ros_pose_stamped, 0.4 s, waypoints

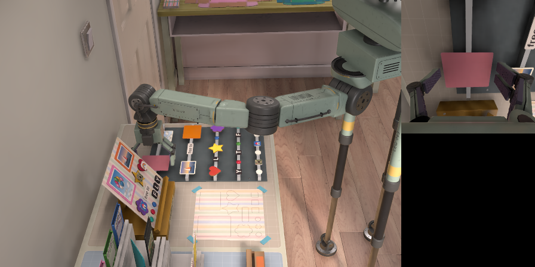R 860 -118 23, -3 1 -100, -93 37 4, 107. Base. Camera 1050 1100 1031, -22 -77 -60, -95 32 -6
pose: {position: {x: 0.8596, y: -0.1179, z: 0.0233}, orientation: {x: 0.560, y: -0.829, z: -0.015, w: 0.009}}
gripper: {position: 0.1075}
base: {forward: 0.0000, left: 0.0000, turn_left: 0.000}

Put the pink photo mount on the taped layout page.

pose: {position: {x: 0.8608, y: -0.1176, z: 0.0205}, orientation: {x: 0.556, y: -0.830, z: -0.024, w: -0.037}}
base: {forward: -0.0001, left: -0.0001, turn_left: 0.000}
